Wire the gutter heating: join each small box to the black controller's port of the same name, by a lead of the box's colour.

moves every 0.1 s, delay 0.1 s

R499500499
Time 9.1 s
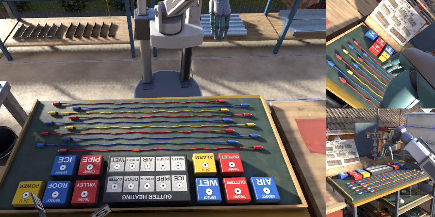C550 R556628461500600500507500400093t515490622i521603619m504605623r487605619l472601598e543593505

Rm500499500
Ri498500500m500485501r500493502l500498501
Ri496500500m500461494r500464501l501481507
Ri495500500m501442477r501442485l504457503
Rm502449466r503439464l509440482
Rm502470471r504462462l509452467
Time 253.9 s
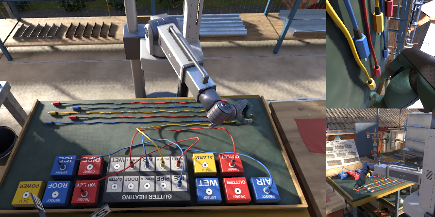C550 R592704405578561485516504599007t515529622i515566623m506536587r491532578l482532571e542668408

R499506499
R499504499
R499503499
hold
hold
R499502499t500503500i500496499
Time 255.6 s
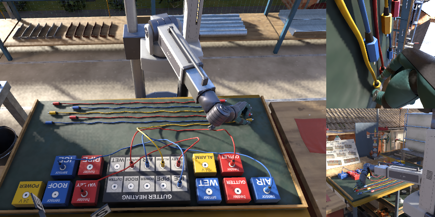C550 R592706406578560485517503599000t515538621i515566623m506536587r491531578l482532571e541671408

Rt505532482i507462484m501498496r500499496l502499496
R499503498i507462484m500498496r500499496l502500496
Rt504529483m500498496r500499496l502500496
Ri507463484m500498496r500499496l501499496
Rm500498496r500499496l501499496
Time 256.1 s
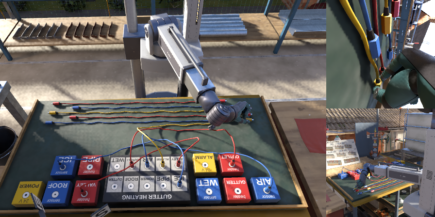C550 R593706406578560485517503599000t515541620i515564623m506535583r491530573l483531564e541671408

Rm500499496r500499496l501499496
Rm500499496r500499496
Rt504528484m500499496r500499496l500500498
Rm500499496r500500496
Rm500499496r500500496l500501499
Rm501499496l500501499
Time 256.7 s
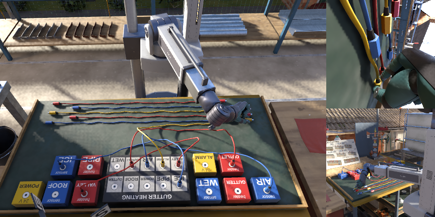C550 R593706406578560485517503599000t515541620i515564623m507534575r492528566l483531557e541671408

Rm501499496r500500497
R499502498m500499496r500500497
R499501498m500499496l501500500
R499500498i507462483
R499498498
R499497499
R499495499t502526486i506467486m500500499
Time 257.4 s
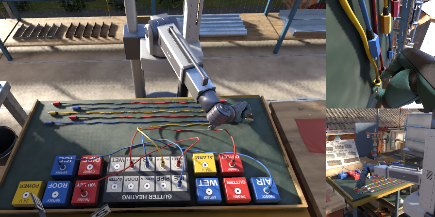C550 R592706405578561485517503599000t516541621i516563622m507532571r492528564l483531556e541670408

R498492499t500518491i504475491r500500498
R497490499t499511496i502483496m500500499l501500500
R497487499
R497488499l500500501
Rt500516493i502486496r500501499
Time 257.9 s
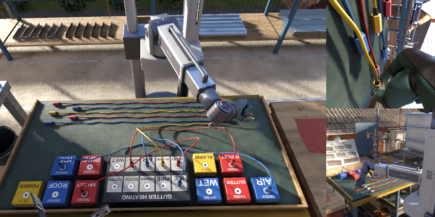C550 R592701405578561485517503599000t515537622i516561622m507532570r492528564l483531555e541665408

hold
hold
R495487497500502500500
R490473493500504500500
R489463486500510500500
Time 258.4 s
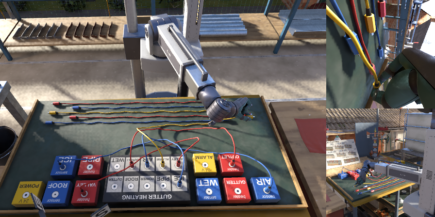C550 R590696404577561483519504598000t515537622i516560622m507532570r492529564l483531556e539660408

R491458478500517500500t501519492i502486496
R491458471499522501500t502523489i503482494
R489460465499527502500t502526487i504478492
R486466463500529503500t503527486i505473490
R483473463501529503500t503529484i505469487
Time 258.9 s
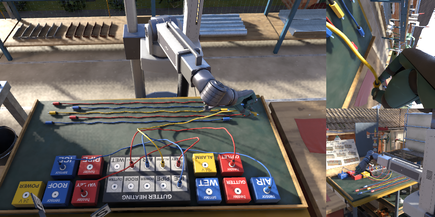C550 R585675389563563455554505584000t515539621i517562622m507532570r492529564l483531556e532641410

R481480463502529504500t504532482i505465484
R479485464503529504500
R476489465504528505500
R474493467506528505500t505532482
R472495469507528505500
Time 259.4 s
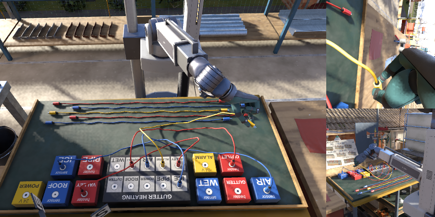C550 R573666369527571435589508546000t514539621i516561622m507532570r492529564l483531556e529631408

R471497472509527505500
R471498474511527504500
R471499476512526504500
R472499478513525503500
R472499481515525501500
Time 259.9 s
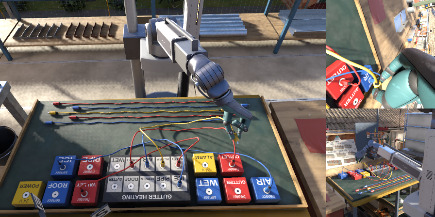C550 R556665355490584447599511500000t514539621i516561622m507532570r492529564l483531556e527624400

R473500483517524499500
R475500485517523498500
R477500487518521497500t505529484i506469487
R478500488519520495500t503521490i503477492l501500500
R481502489519520493500t502514494i502485496r499500498
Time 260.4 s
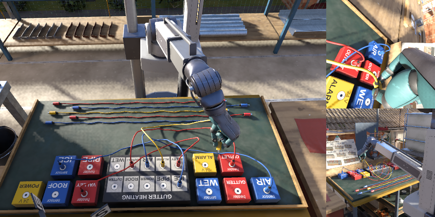C550 R542665348478596485591515462000t515539621i516562622m507532570r492529564l483531556e521618384

R482503490520519491500
R485505491520517489500r500500499
R486506490520516488500
R488508491520514487500
R490511491520513486500
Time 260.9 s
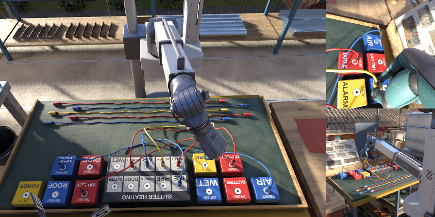C550 R535667344498596527577518439000t515538622i516562622m507532570r492529563l483531556e508622367

R490515491521512484500
R491521492520510484500
R494530494514507488500
R496536497507504493500
R498531499503501497500t502517493i503484495l500500501
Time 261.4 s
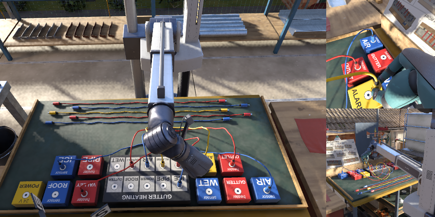C550 R532679342528579554571521433000t515538622i516562622m507532570r493529563l483531556e495641356

R499522499t502520491i503480494
R499512499t502518492i503481494
Rt501514494i502485496l501500501
hold
R500499500
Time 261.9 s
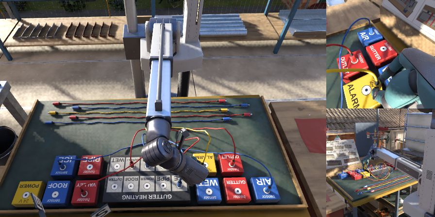C550 R532687342529578556571521433000t515538622i516562622m507532570r493529563l483531556e495646355

hold
hold
hold
R500500500
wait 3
R506502507500500498500
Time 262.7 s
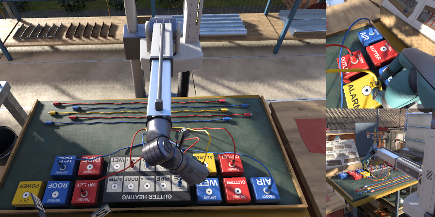C550 R532687342529578556571521433000t515538622i516562622m507532570r493529563l483531556e495646355

R511505514499500495500
R511507515499500494500
R508508511499500495500
R504508505
R501507502500500499500
